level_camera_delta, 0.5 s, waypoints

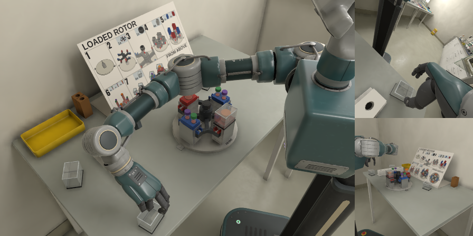R -81 687 377, 1 100 0, 85 -1 -52, 63, tips 15 8 124, 24 86 125, 6 86 125, -10 40 66, -21 39 59. Base. Camera 1583, -1 71 71, 100 1 0

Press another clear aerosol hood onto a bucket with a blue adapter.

R494528496500499501500t500500500i500499500m500500500r500500500l501500499 B500500500
